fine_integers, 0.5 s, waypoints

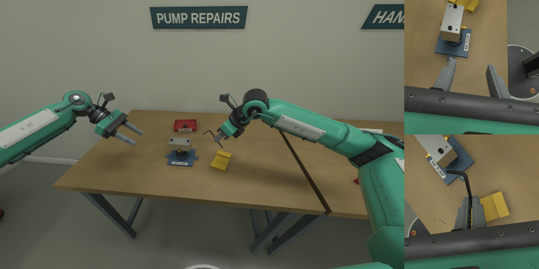R 558 -112 967, 30 42 -86, 75 -66 -6, 4. L 575 212 984, -14 -75 -65, -98 19 -1, 50. Camera 141 -8 1322, 78 -7 -62, -9 -100 0
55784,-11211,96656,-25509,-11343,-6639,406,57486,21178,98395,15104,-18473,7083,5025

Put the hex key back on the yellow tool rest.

54918,-14182,93530,-26004,1267,-2721,14,57489,21182,98369,15095,-18471,7081,5025
